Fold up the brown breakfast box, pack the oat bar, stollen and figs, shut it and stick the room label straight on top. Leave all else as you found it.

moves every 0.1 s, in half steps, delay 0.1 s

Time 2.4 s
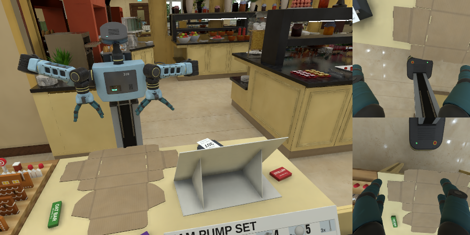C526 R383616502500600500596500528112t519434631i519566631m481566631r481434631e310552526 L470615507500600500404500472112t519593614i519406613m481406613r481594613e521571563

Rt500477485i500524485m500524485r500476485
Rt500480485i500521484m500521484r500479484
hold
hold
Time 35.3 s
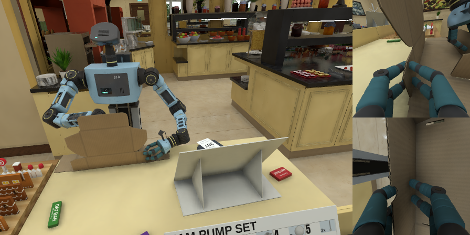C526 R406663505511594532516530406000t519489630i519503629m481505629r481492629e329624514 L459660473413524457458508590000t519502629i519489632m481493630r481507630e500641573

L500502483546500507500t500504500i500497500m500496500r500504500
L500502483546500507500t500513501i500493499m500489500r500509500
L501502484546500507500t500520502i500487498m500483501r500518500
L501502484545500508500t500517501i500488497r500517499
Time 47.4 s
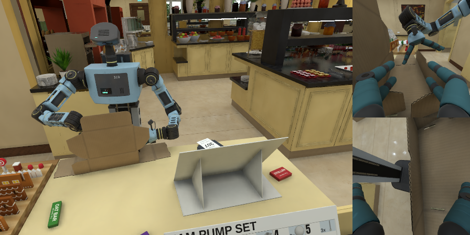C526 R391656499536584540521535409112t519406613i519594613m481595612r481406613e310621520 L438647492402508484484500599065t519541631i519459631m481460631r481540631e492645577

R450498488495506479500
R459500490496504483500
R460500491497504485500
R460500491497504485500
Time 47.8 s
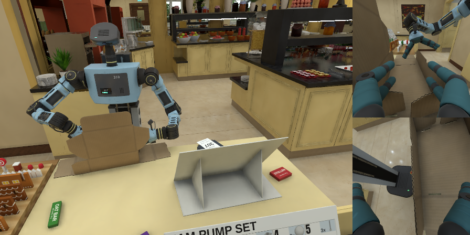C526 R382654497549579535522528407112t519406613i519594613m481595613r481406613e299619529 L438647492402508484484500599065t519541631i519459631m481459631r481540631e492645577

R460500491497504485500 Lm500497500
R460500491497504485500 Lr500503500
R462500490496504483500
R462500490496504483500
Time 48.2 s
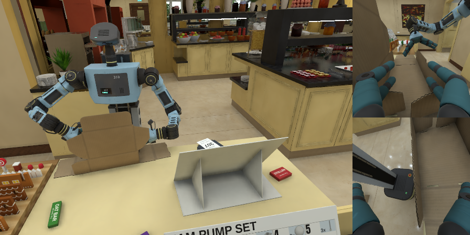C526 R375654496557575532522524405112t519406613i519594613m481595613r481406613e293618534 L438647492402508484484500599065t519541631i519459631m481459631r481540631e492645577

R462500490496504483500 Lm500498500
R459500490496504483500
R454502486495506479500
R442506477494506470500
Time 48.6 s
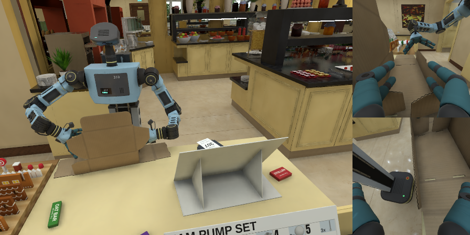C526 R368654494565570529522519404112t519406613i519594613m481595613r481406613e288616540 L438647492402508484484500599065t519541631i519459631m481459631r481541631e492645577

R443512464491508462500
R456520450490510458500
R475524449492510464500
R491520460494508475500 Lm500498500
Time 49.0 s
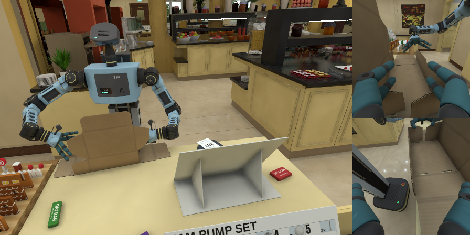C526 R359655489579556523521510403112t519406613i519594613m481595613r481406613e286616545 L438646492402508484484500599065t519541631i519459631m481459631r481541631e492645577

R502514474495504486500
R506508484497502492500
R506506488498502494500
R505506487498502494500 Lr500502501
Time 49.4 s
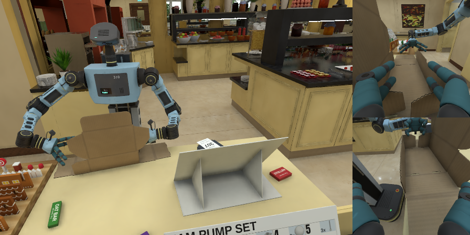C526 R358658483586547519519505402112t519406613i519594613m481595613r481406613e289620544 L438647492402508484484500599065t519541631i519459631m481459631r481541631e492645577

R506506488498502494500
R505506489498502494500
R511508485497504492500 Lr500502500
R523514477496504488500e520516486
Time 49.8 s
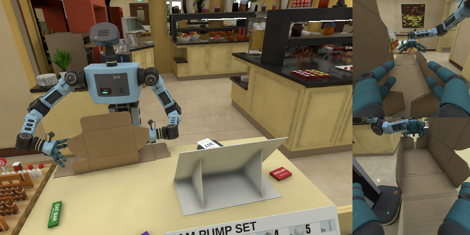C526 R359659481588543518518503402112t519406613i519594613m481595613r481406613e290622543 L438647492402508484484500599065t519541631i519459631m481459631r481541632e492645577

R537514479496504488500
R548512488
R555508498499502496500
R558504506 Lr500501499
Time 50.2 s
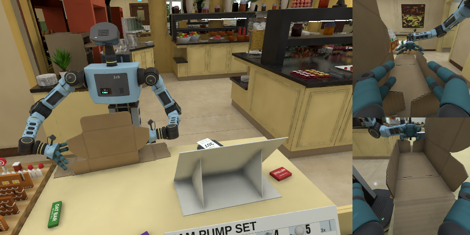C526 R364661478591538516517500401112t519406613i519594613m481595613r481406613e294624541 L438647492402508484484500599065t519541631i519459631m481460631r481541632e492645577

R549504507
hold
hold
hold
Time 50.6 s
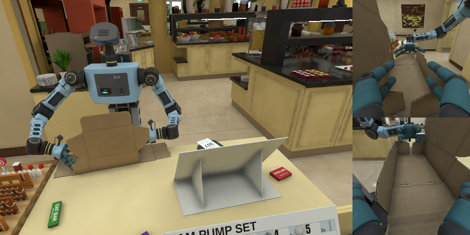C526 R372661479592537515516500401112t519406613i519594613m481595613r481406613e296627541 L438647492402508484484500599065t519541631i519459631m481460631r481540631e492645577

Lr500503500
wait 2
Lm500498499
R503500500
R504500499
Lm500497500r500503500
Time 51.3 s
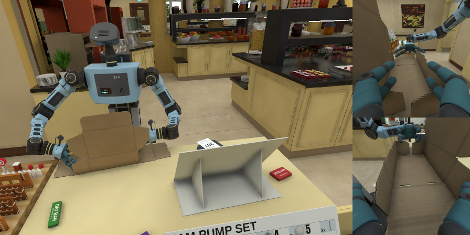C526 R372661479592537515516500401112t519406613i519594613m481595613r481406613e296627541 L438647492402508484484500599065t519541631i519459631m481460631r481540631e492645577

hold
Lm500496500
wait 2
R477496492 Lm500496500
R456494479498498501500
R450494457498490501500
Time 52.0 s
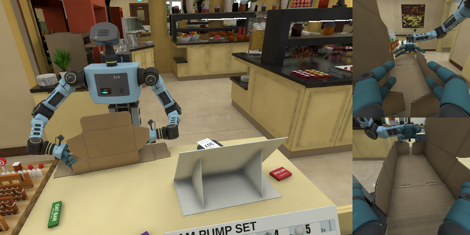C526 R372661478592537515516500401112t519406613i519594613m481595613r481406613e296627541 L438647492402508484484500599065t519541631i519459631m481460631r481540631e492645577

R468496444500482500500
R504500453500482500500 Lr500504500
R537502476501488502500 Lm500497500
R558504499
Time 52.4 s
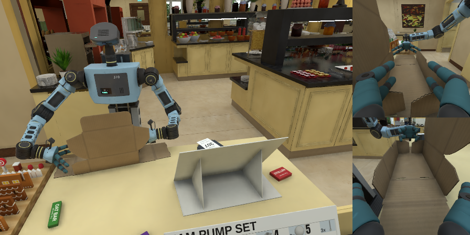C526 R365660471590537522524499403112t519406613i519594613m481595613r481406613e301626532 L438647492402508484484500599065t519541631i519459631m481459631r481541631e492645577

R561504511
R544504511 Lr500502501
Lm500497501
R509502503500500500500
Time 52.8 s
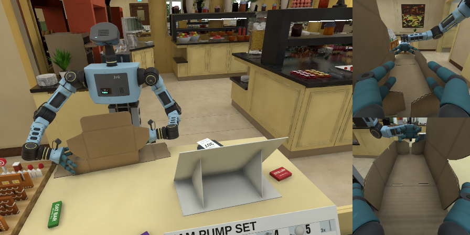C526 R374661471590537524526500403112t519406613i519595612m481595613r481406613e305628531 L438647492402508484484500599065t519541631i519459631m481459631r481541631e492645577

hold
Lm500497500
hold
Rm500487508r500513508 Lm500497499r500502499
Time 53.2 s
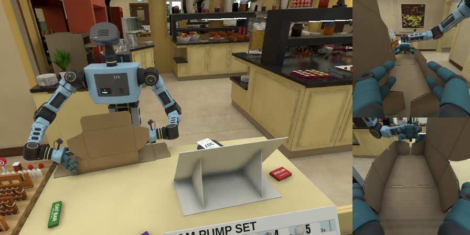C526 R375661472590537524526500403112t519406613i519595612m481595613r481406613e305628531 L438647492402508484484500599065t519541631i519459631m481459632r481541632e492645577

R504502499m500487509
Rm500488507r500512507 Lm500497499
Rm500488507r500499499
R503500500t500504504i500493506m500495504r500506504
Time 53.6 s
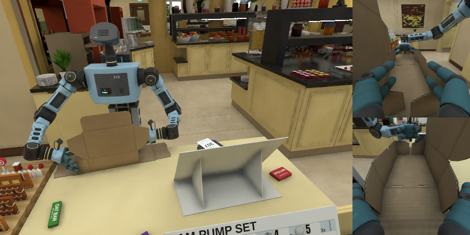C526 R375661472590537524526500403112t519406613i519595612m481582621r481418621e305628531 L438647492402508484484500599065t519541631i519459631m481460631r481540631e492645577

Rm500497502
Rt500505504i500493506m500498501r500508505 Lr500504500
Rt500504503i500495504m500495502
Rt500503502i500495504m500496502
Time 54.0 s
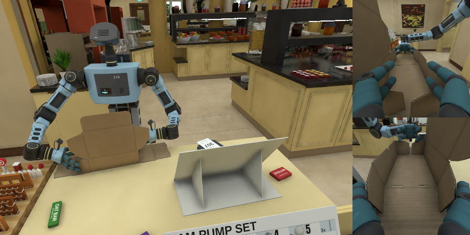C526 R375661472590537524526500403112t519410617i519589618m481578624r481422624e305628531 L438647492402508484484500599065t519541631i519459631m481460631r481540631e492645577

R506500501t500504502i500495503m500496501r500505502
Rt500504502i500495503m500497501r500505502
Rt500504502i500495503m500497501r500505502
Rt500503502i500495503m500497502r500505503
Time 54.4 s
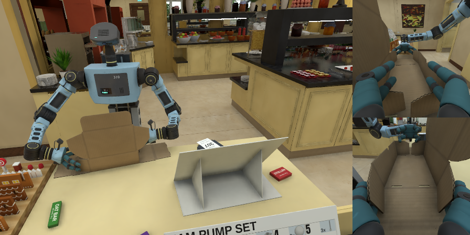C526 R375661472590537524526500403112t519415620i519584621m481574625r481426625e305628531 L438647492402508484484500599065t519541631i519459631m481460631r481540631e492645577

Rt500503502i500495503m500497502r500505503 Lm500496499
R504502502t500503502i500495503m500497502r500505503
Rt500503501i500495502m500497501r500505502
Rt500503501m500497502r500505502
